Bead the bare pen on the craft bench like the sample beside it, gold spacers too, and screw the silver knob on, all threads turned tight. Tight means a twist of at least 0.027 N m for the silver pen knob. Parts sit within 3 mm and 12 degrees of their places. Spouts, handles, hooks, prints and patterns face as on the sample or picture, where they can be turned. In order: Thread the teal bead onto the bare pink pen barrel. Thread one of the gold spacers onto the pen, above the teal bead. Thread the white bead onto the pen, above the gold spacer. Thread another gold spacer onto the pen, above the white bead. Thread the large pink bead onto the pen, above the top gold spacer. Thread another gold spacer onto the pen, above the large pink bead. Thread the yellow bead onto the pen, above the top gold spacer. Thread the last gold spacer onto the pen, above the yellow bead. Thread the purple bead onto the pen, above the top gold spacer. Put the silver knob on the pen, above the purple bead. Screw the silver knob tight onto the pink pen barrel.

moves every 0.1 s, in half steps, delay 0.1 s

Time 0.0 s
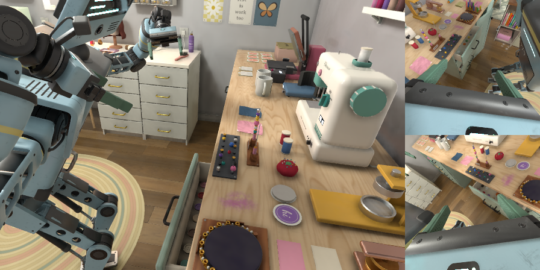C530 R454553380552562559564517425110e416582303 L465564511519559421402514488110e413588584

hold
R500494500 L500494500
R498480500e506486501 L498480500e507490494
R498464500500500498500e511470502 L498462500500500498500e510478490
R498452500e509458502 L498450500e512466487
R498448500e504452501 L498448498e510460490
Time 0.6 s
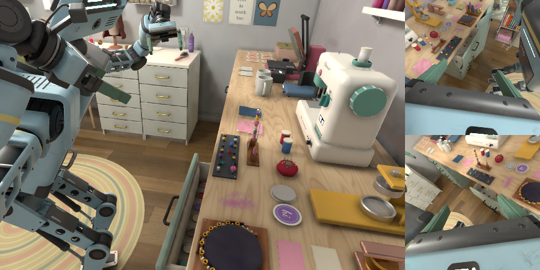C530 R454547380552561559564517425110e417578303 L465557511519558421402515487110e414585583

R498454500500500500500e500458500 L500454498e504460491
R498458500e498460500 L500458500e500460492
R500458500e498458500 L500456500e498458492
R502460500e498460500 L502460500e496458493
R504472501e500472502 L502474502e491466494
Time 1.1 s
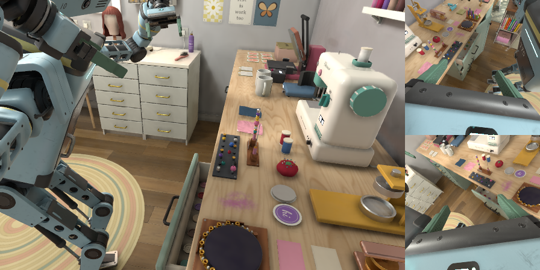C530 R453535380553561559564517425110e417565303 L465544510519558421402515488110e415574580

R504488501500500502500e503486504 L504492501500500502500e491484496
R504500501e502498502
Re502500502 L502504500
hold
hold
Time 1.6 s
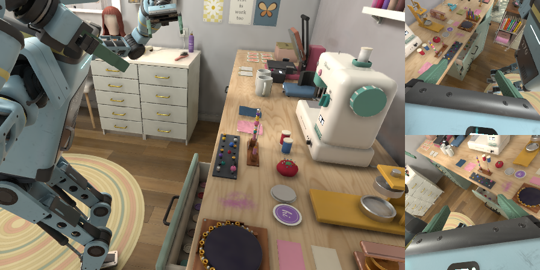C530 R454532380552562559564517425110e418562303 L466543511518559421402514488110e414570579

hold
B501498499
B503494497
B505488494
B507482490
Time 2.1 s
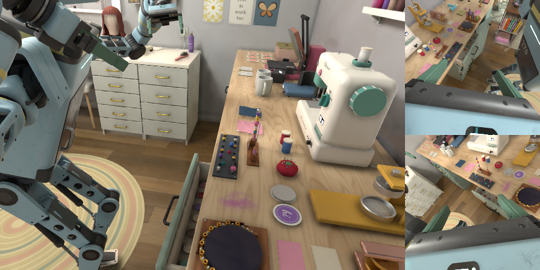C530 R454532378553562558564517425110e418562302 L467542509518559421402514488110e415570578

B509477488
B510473486
B512470484
B513467482
B514465481
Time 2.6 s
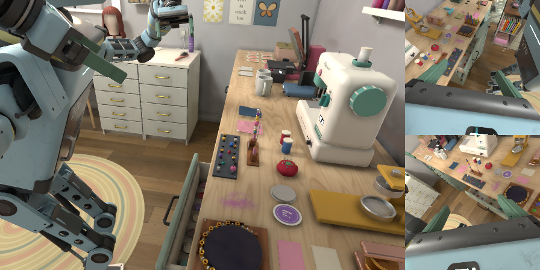C530 R459532361556562556560517421110e418562288 L478542491514559420401514493110e429570564

B514464481
B514464481
B513466482
B512467482
B511471484
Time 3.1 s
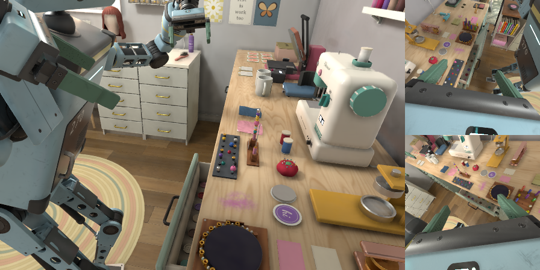C530 R464532336559562552554517417110e418562267 L492542465508559420401514501110e448570542

B510474486
B509478488
B507483491
B505489494
B502495497
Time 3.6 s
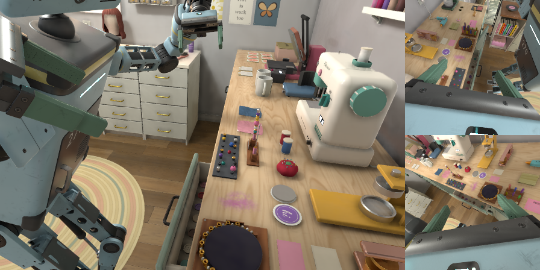C530 R466532321562562549550517415110e416562253 L500542448504559419401514505110e461570525

hold
hold
hold
hold
L502502498500498500460
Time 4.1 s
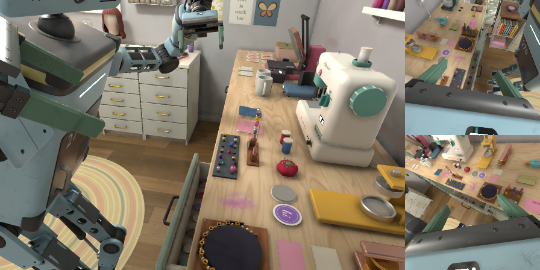C530 R465532321562562549550517415110e416562252 L500542447504559419401514505110e462570524

L503514495500492502460
L507528493503486504460
L514546487503476505460
L519558482504468507460
L519562482504464509460
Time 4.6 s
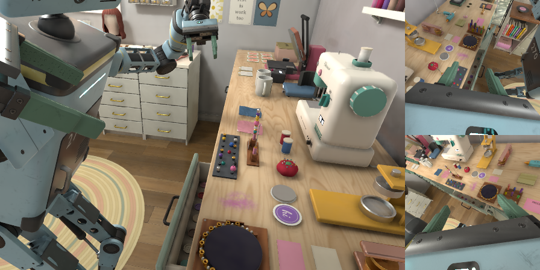C530 R466532320562562549550517415110e416562252 L503550445514561422401511491056e459572526

L521564482504464509473
L521564482504464509500
L521564482506464509500
L519564482506464507500
L519564482504466507500
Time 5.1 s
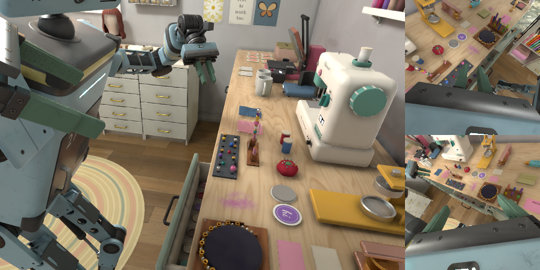C530 R466532320562562549550517415110e416562252 L508568439533566433409504459022e454576528

L519564482504466509500
L519564482504464509500
L521564482504464509500
L521564482506464509500
L519564482506464509500
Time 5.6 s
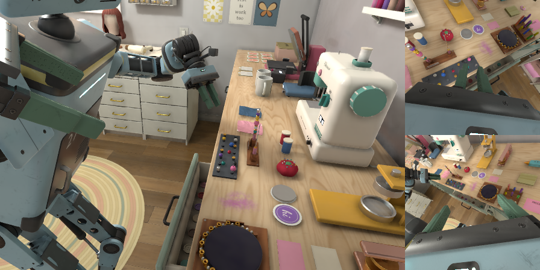C530 R466532320562562549550517415110e416562252 L514586434547572450428499431022e457581524

L519562484504464507500
L519564484504464509500
L519566482506464509500
L519566482506464509500
L519564484504464509500
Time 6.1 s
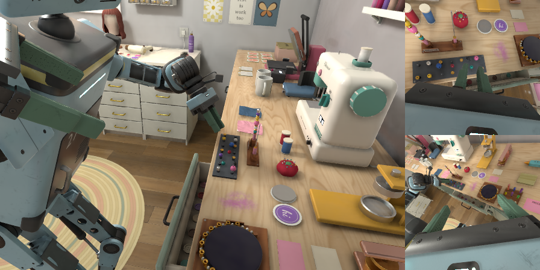C530 R466532320562562549550517415110e416562252 L518604430554579471455498411022e464591513

L519564482504464509500
L519562482506466507500
L515548485503472505500
L512532489503480505500
L505516495503490504500
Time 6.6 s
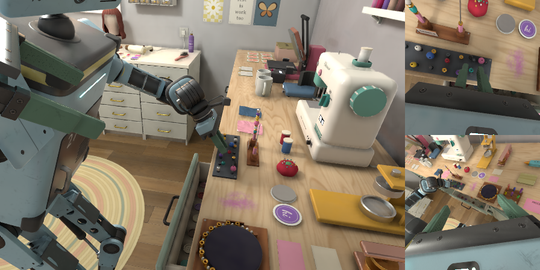C530 R466532320562562549550517415110e416562252 L523620425554583491484500401022e469599499

L502506498
hold
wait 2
L500510500
L502522500
L504532499500498500500
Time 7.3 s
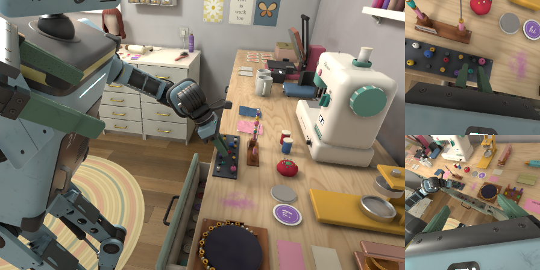C530 R466532320562562549550517415110e416562252 L524622425554584493487500401022e470600497

L504534499
L502528500
L502522500
L502518500
L500514500
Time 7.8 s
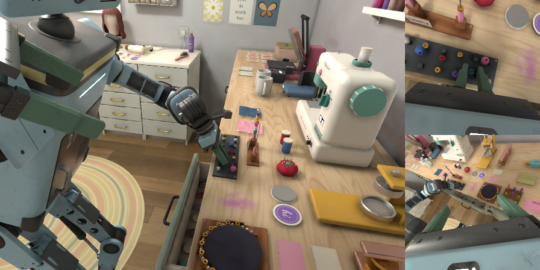C530 R466532320562562549550517415110e416562252 L525630425554584494487500401022e467603497

hold
L500502500
L500500500500500500489
hold
hold
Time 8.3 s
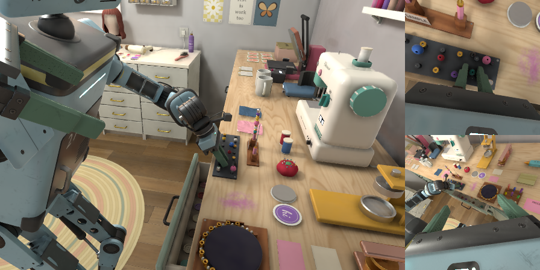C530 R466532320562562549550517415110e416562252 L525632425554584494487500401019e467604497

L500500500500500500496
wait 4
L500484500
L502468502
L511450506e519472502
L525436511500502500500
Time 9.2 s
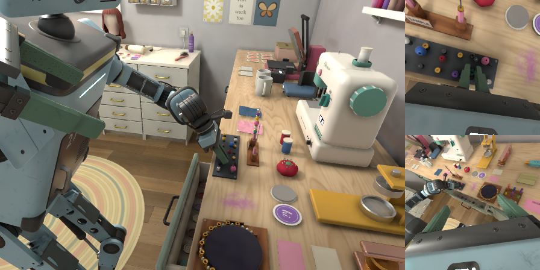C530 R466532320562562549550517415110e416562252 L525628425554584493487500401013e468603497

L538424519500504500500
L546418525500504500500
L551410528502506500500
L550414527502506500500
L549420523500504500500
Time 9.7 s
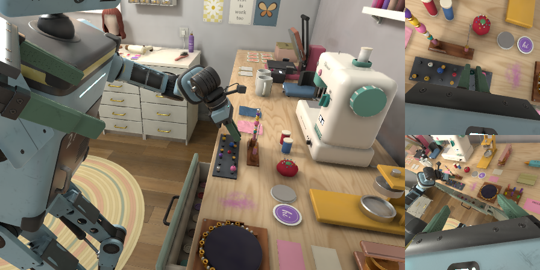C530 R466532320562562549550517415110e416562252 L535607430554584492484501401013e475591498

L547432519500504500500
L543456512500504498500
L535484501
L520498498
hold
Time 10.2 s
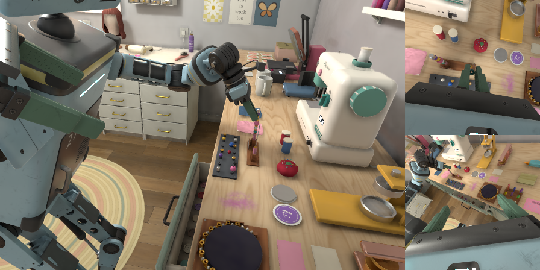C530 R466532320562562549550517415110e416562252 L547593434553584490480500402013e480582496

hold
hold
hold
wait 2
L507502496500500502500
L515502493
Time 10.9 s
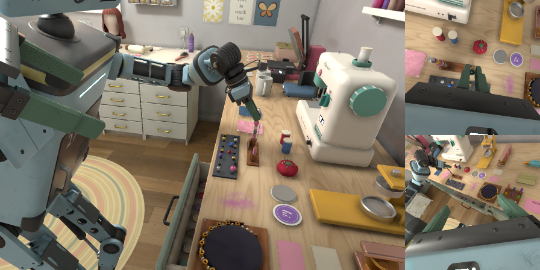C530 R466532320562562549550517415110e416562252 L548593434554584490480500402013e480581496

L518504490502500502500
L514506491
L509508494
L506506499
L502506500
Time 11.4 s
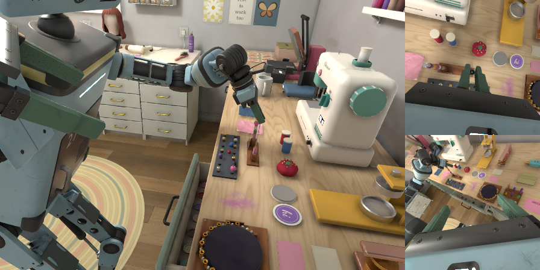C530 R466532320562562549550517415110e416562252 L552594432553585491480501402013e482581493

L500508500
L500508500
L500510500
L500516500
L498526500
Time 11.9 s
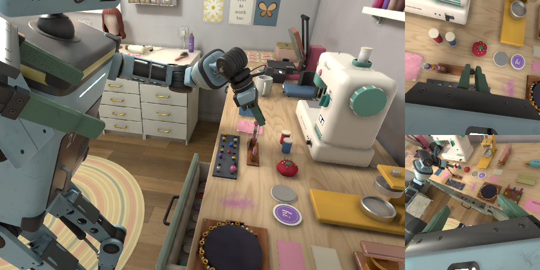C530 R466532320562562549550517415110e416562252 L552596432553584491480501402013e481582493

L498536502
L500544502
L500550500
L500552500
L500550500
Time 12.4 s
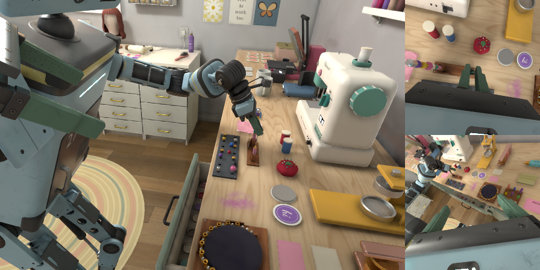C530 R466532320562562549550517415110e416562252 L552606432553585491480501402013e479587494

L500542500
L500532500
L498520500500500500510
L500510502500500500508
hold
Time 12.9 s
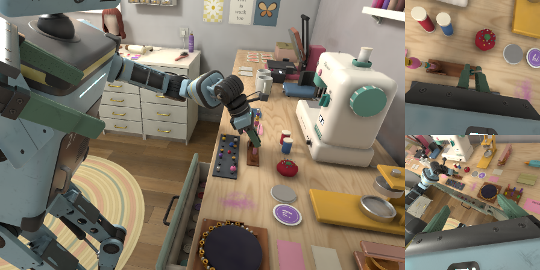C530 R466532320562562549550517415110e416562252 L552617432553585491480502402021e476592495

L500500500
hold
hold
L484498503
L467498509
L457500527
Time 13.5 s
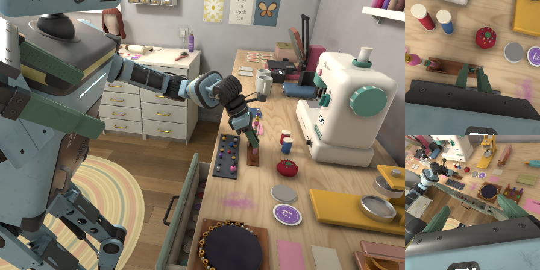C530 R466532320562562549550517415110e416562252 L549617433553584491480502402021e476592496

L450502547500498498500
L453506571499494494500
L459512588498492492500
L462512595498492492500
L461512598498492492500
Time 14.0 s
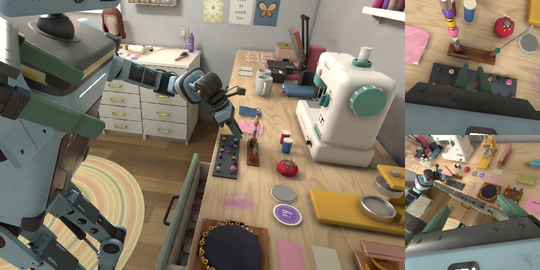C530 R466532320562562549550517415110e416562252 L537618450557582492485502401021e463594511

L462514593498492492500
L465518587498492492500
L474522562499494494500
L485522536
L495516515500498498500
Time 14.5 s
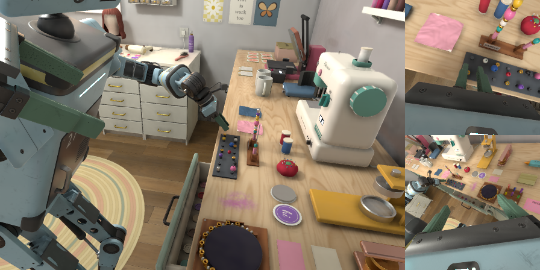C530 R465532320562562549550517415110e416562252 L528623472563578495491501400021e443589529

hold
hold
hold
hold
L504508497
L505518497
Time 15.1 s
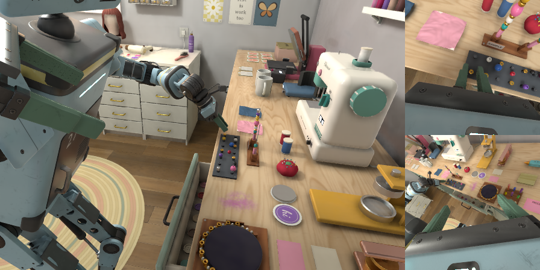C530 R466532320562562549550517415110e416562252 L528624473564577496492501400021e440589531

L505520497
L504518499e502502500
L502516500
L500512500
hold
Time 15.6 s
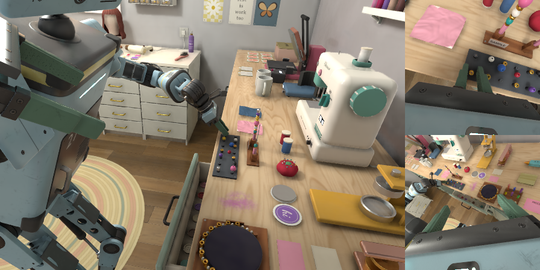C530 R466532320562562549550517415110e416562252 L529629472563577496492501400021e441591530

hold
hold
L500500500500500500489
hold
hold
L500500500500500500497
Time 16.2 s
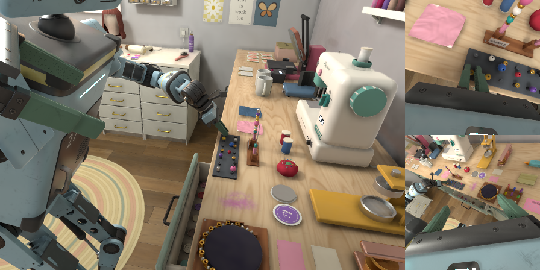C530 R466532320562562549550517415110e416562252 L529630472563577496492501400012e441591530

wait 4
L500486500
L501468496
L508454480500502500500
L514448460500504500500
L523440442500504500500
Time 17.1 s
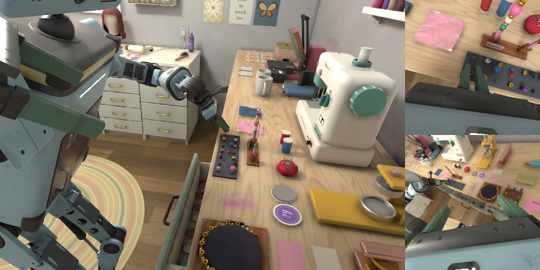C530 R465532320562562549550517415110e416562252 L530624471563577495491501400011e443590529

L528438429500506500500
L531436422500506500500
L531436422500506500500
L531434420500508500500e575480438
L529438423500508500500
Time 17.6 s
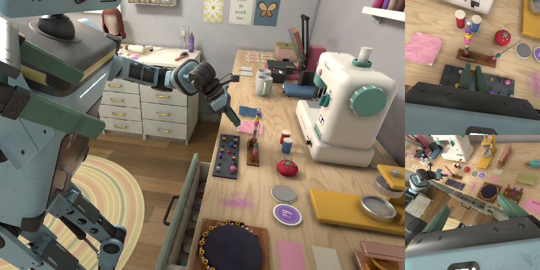C530 R466532320562562549550517415110e416562252 L537607451563577492486501401011e462591515

L530442429500506500500
L532450436500506500500
L532470457
L528490478
L517500492498502498500
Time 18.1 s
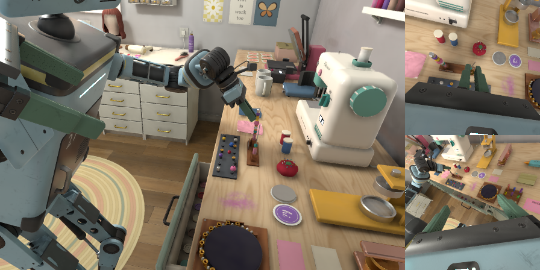C530 R466532320562562549550517415110e416562252 L546593434562577488480501402011e477584500

hold
L500500502
hold
hold
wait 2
L507502496502500502500
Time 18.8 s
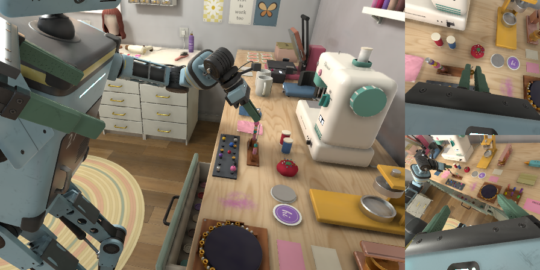C530 R466532320562562549550517415110e416562252 L548593433563577487480500402011e478584499

L515502495504500501500
L517504494504500499500
L515506495504500499500
L509506496
L504506499
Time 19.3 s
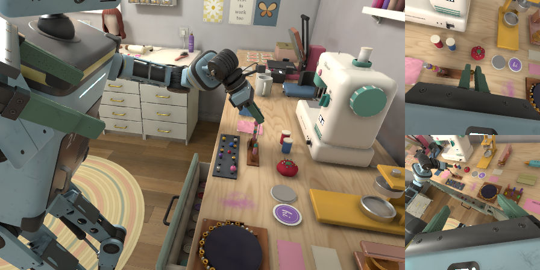C530 R466532320562562549550517415110e416562252 L551594432562577489480503402011e479583496

L502508500
L500508500
L500508500
L500510502
L500516502
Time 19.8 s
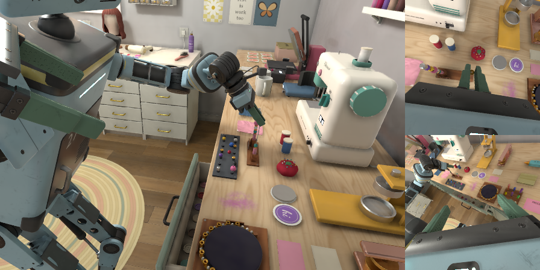C530 R466532320562562549550517415110e416562252 L552596431562577489480503402011e479584496

L500522500
L500530500
L498538502
L498542502
L500544500
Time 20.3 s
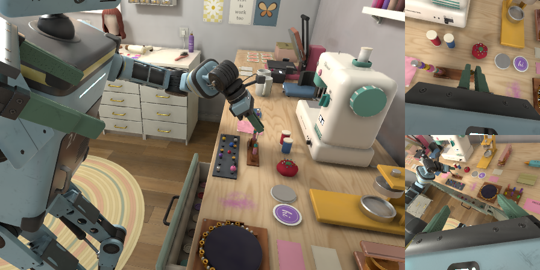C530 R466532320562562549550517415110e416562252 L552603432562578490480503402011e477588497

L500540502
L500536502
L500526502
L500520500500500500508
L500510500
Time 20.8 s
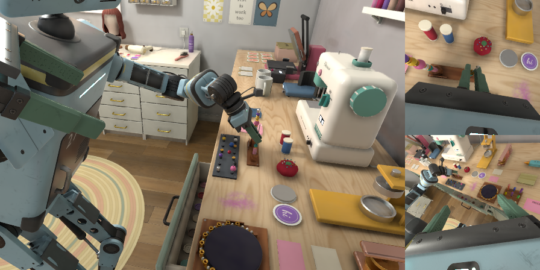C530 R466532320562562549550517415110e416562252 L552613432562577489479503402011e474592498

hold
hold
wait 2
L484498503
L469498510
L460502526
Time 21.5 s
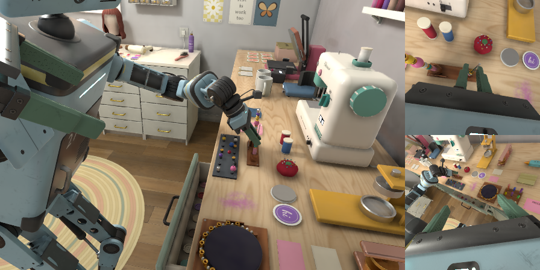C530 R466532320562562549550517415110e416562252 L551614432562577490479503402019e474593498

L456506546500498498500
L463514571498498498500
L475520587496498499500
L478524594495498497500
L481526586497498496500e432484569
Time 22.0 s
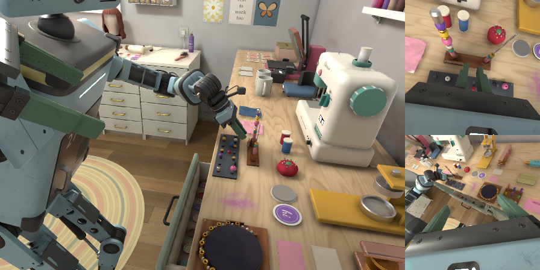C530 R466532320562562549550517415110e416562252 L541617447564576489481502402019e462594513

L487526558498498498500
L492526532
L497516513500498500500
L499506504
hold
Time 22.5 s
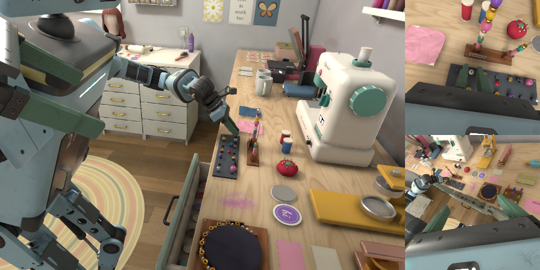C530 R466532320562562549550517415110e416562252 L538623462565575489483500402019e450592524

hold
hold
L504510497
L505522495
L505526495
L504522497
